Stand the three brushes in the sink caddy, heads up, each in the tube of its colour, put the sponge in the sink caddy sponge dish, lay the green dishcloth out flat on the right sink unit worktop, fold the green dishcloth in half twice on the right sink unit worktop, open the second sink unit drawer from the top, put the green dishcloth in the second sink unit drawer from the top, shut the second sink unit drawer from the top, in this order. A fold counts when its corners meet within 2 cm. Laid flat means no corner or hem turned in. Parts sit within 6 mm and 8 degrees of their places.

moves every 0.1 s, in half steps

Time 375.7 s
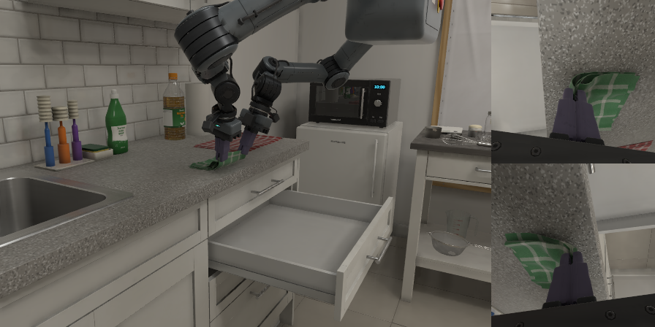C513 R500565563463592490578526444003e581505621 L485565542492595531421475556003e481487447

R579476487512494516500 L581476480511494517500e515504466
R584480491511494514500 L587480483510494516500
R585492501510494513500 L586490494508494514500
R585508510507492510500e573476552 L588506504507494513500
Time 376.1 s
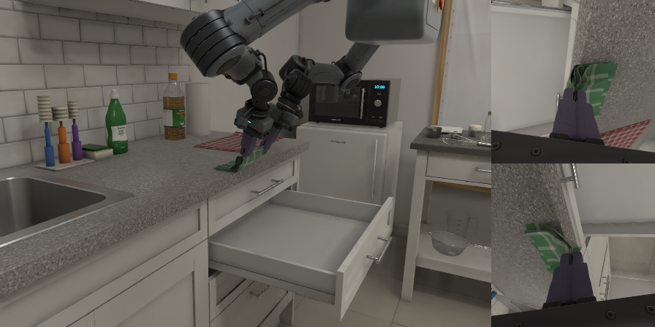C513 R518561560453588496577539450003e595506628 L503561539480590538423462550003e485490442

R578530517506492506500e566458562 L582528513504492507500
R563548525503494503500e553454555 L568548518501494504500
R541566528e536466537 L544568522501496501500
R519580529500498500500e518486516 L521582522500496500500
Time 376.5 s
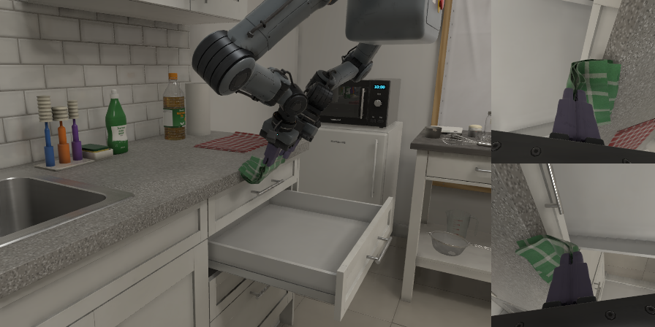C513 R532571565451587496578542454003e606498639 L519572543475589538422458546003e489497449

R500590525499498499500e501502499 L498588518499498499500
R488594525497498497500e490514487 L487592518497500497500
R484594524497500497500e485520481 L481594518499500496500
R483594522499500496500 L481594518499500496500
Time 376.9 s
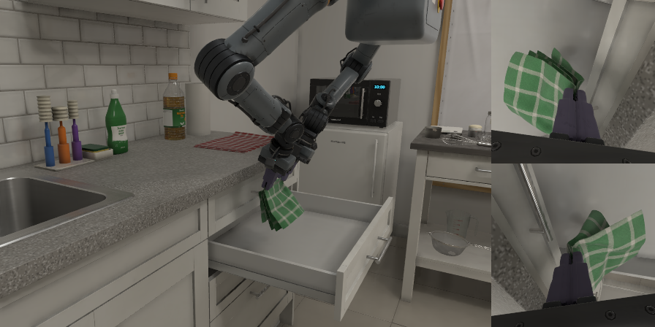C513 R530591570453588493579539454003e605500636 L517592547477590537420461546003e489501458

R484590521499500496500 L481590515497500497500
R484584521499500496500 L481582515497500497500
R488564517 L487564513497500497500
R491540511 L491540506
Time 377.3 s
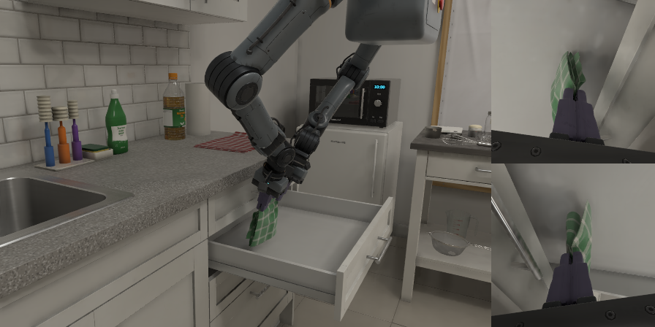C513 R527609573455589492581537453003e601506630 L514609551480591535420464547003e494507465

R496520507 L496520501e503502511
Le498498507
hold
hold
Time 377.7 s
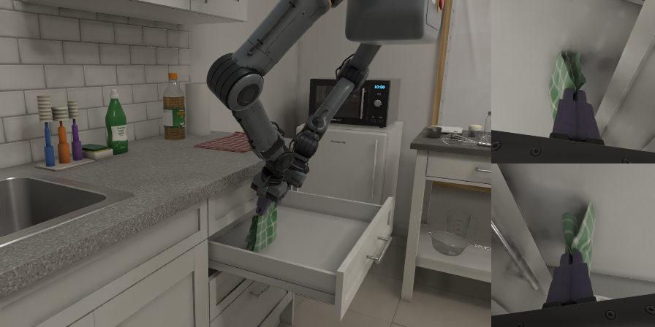C513 R526611574455589492580537453003e601506629 L513611551480591535420464547003e494507466

hold
hold
hold
hold
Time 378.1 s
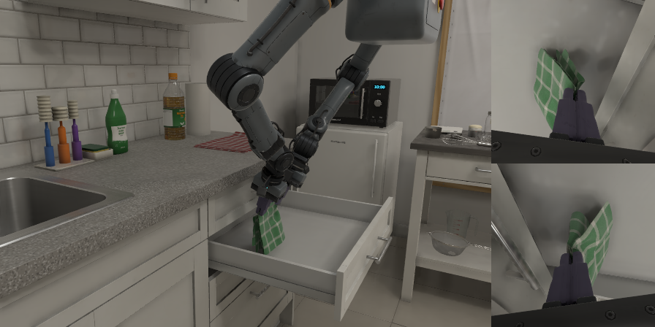C513 R526611574455589492580537453003e601506629 L513611551480591535420464547003e494507466

hold
hold
hold
hold
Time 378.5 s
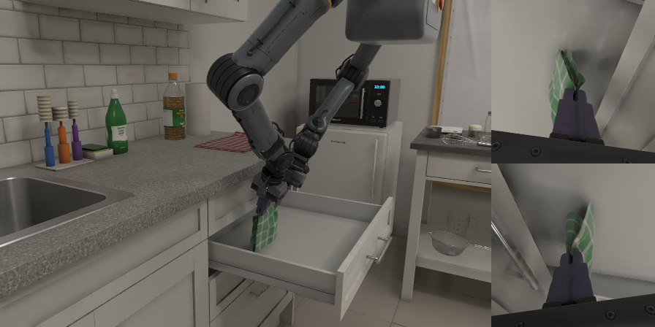C513 R526611574455589492580537453003e601506629 L513611551480591535420464547003e494507466

hold
hold
hold
hold
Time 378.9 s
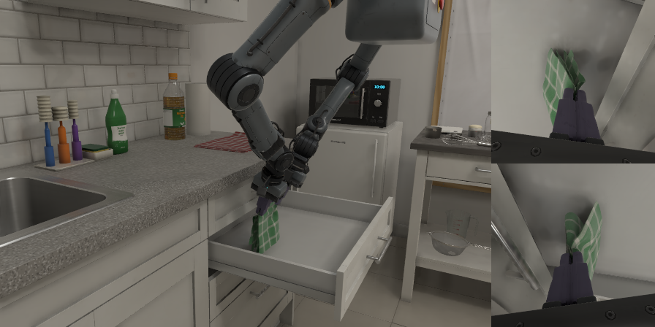C513 R526611574455589492580537453003e601506629 L513611551480591535420464547003e494507466

hold
hold
hold
hold
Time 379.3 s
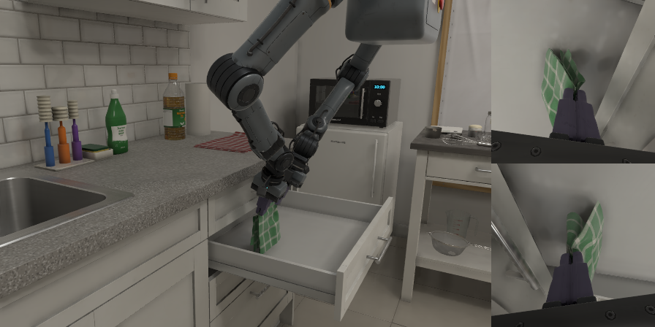C513 R526611574455589492580537453003e601506629 L513611551480591535420464547003e494507466

hold
hold
hold
hold
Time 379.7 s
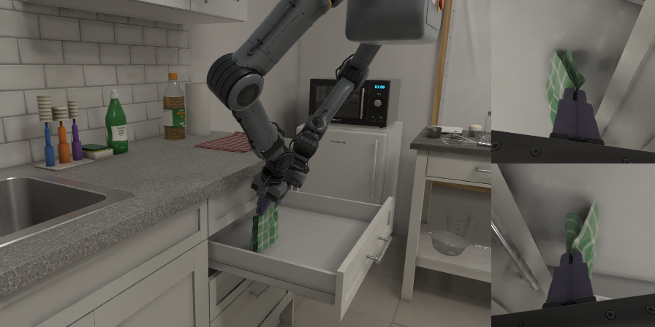C513 R526611574455589492580537453003e601506629 L513611551480591535420464547003e494507466

hold
hold
hold
hold
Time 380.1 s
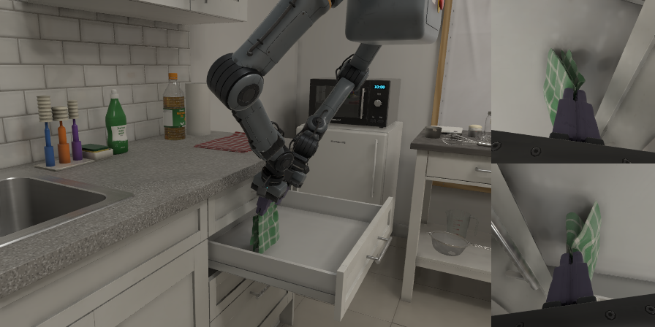C513 R526611574455589492580537453003e601506629 L513611551480591535420464547003e494507466

hold
hold
R507508499500500497500 L503506494
R516516493 L511514489500498500500
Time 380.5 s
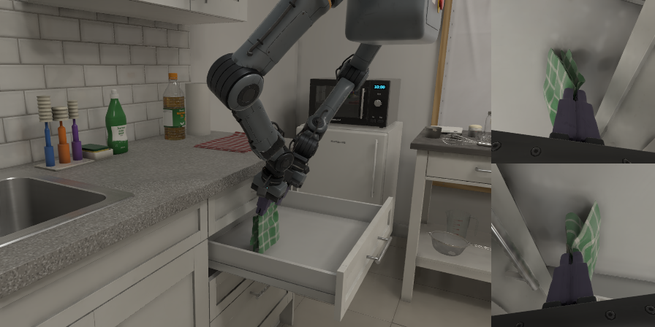C513 R527612574456589492581536453003e601507629 L514612551480591535420464547003e494507466

R531524484 L530524479
R547530474e511512489 L547528471500500500500
R563532467501500501500e516516485 L561532463501500501500
R567536463e522520479 L566536459
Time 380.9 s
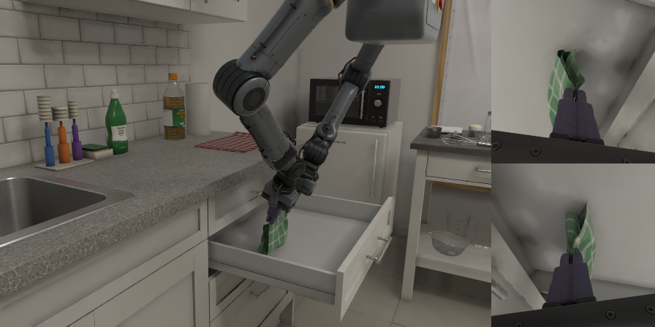C513 R536618568456589492581536453003e603509626 L523618546480591536419464547003e498510466

R573546460501500501500e522528471 L571546456
R573556460e520532461 L570556457
R568566461501500501500e516536451 L567566457500500503500
R564572463e514538442 L564572460
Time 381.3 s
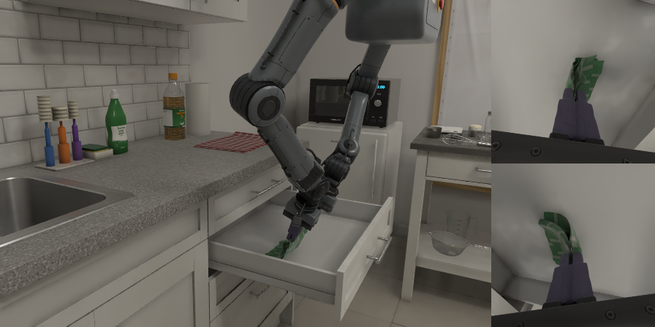C513 R552630559455589492580537453003e607516618 L538630537479591536420463546003e507517468

R557570467e514536439 L557570464
R547562474e512528444 L546560470
R531544484 L530544479
R517526492 L517526489
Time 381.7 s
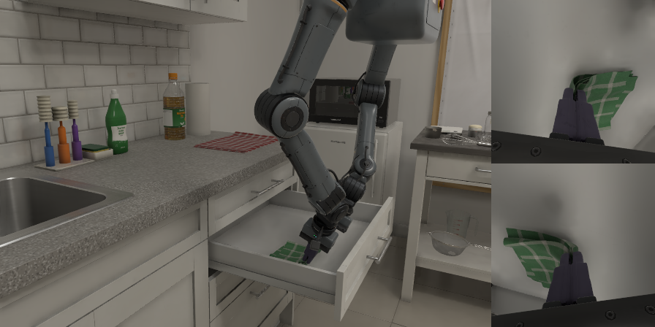C513 R562643553455589492580537453003e610523606 L549643531479591536420463546003e520523471

R509512497 L506512494
L503504497
hold
hold
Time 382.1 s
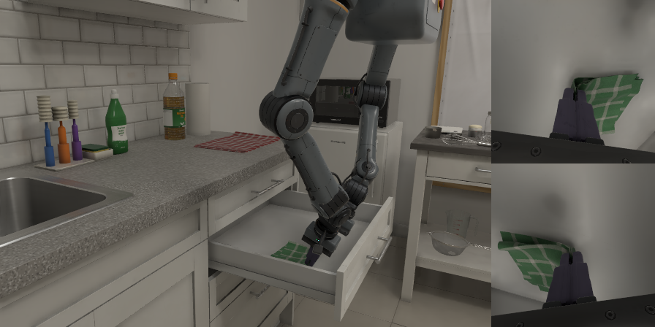C513 R563644552455589492580537453003e610523605 L550644530479591536420463547003e522524471

hold
L499500499500500500515
hold
hold
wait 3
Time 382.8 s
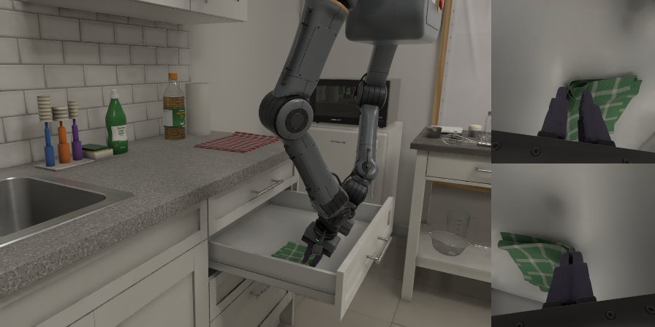C513 R563644553455589493580537453003e610523605 L550644530479591536420463546018e522524471

hold
L506494497
L513488493500500500504
L513470490499500499500
